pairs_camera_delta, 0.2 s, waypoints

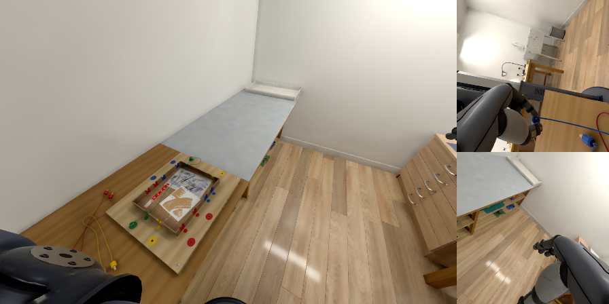R 430 1 256, 0 77 64, 34 -60 72, 96, tips 15 -12 123, 21 106 124, 4 106 125, -13 107 122, -28 104 102. L -499 385 370, 64 58 49, -33 -37 87, 4, tips 15 -34 124, 16 -60 125, 7 -45 63, -10 -43 56, -22 -42 51. Base. Head 20 40. Camera 1445, 0 -77 -64

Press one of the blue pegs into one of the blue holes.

R: position x=+0 y=+0 z=+0 | L: position x=+7 y=-42 z=+42 rotation rx=-6.7 ry=-13.6 rz=-8.6 grip=-4 thumb thumb_x=+1 thumb_y=-8 thumb_z=-2 index index_x=+1 index_y=+9 index_z=-3 middle middle_x=+0 middle_y=+0 middle_z=+0 ring ring_x=+0 ring_y=-1 ring_z=+0 little little_x=+0 little_y=+0 little_z=+0 | base forward=+0 left=+0 turn_left=-0.1 | head pan=-0.4 tilt=+0.0
